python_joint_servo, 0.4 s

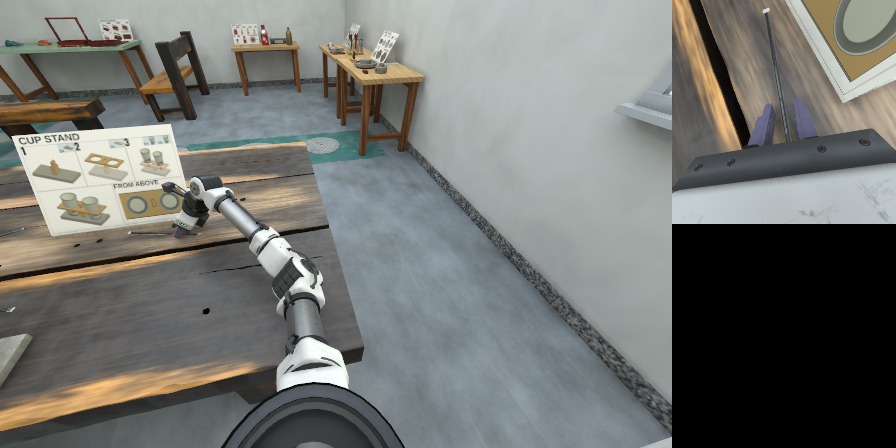R joints 4 62 -47 64 67 -75 144, 889 345 16, 16 63 -76, 97 -24 1, 27. Torso joints 541. Base. Camera 250 -18 558, 71 -15 -68, -21 -98 0
arm.servo_j([0.077, 1.078, -0.825, 1.109, 1.161, -1.317, 2.513])
arm.gripper.move(0.027)
torso.move(0.541)
base.move(0.000, 0.000, 0.000)

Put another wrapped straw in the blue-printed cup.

arm.servo_j([0.073, 1.076, -0.827, 1.099, 1.159, -1.313, 2.508])
arm.gripper.move(0.001)
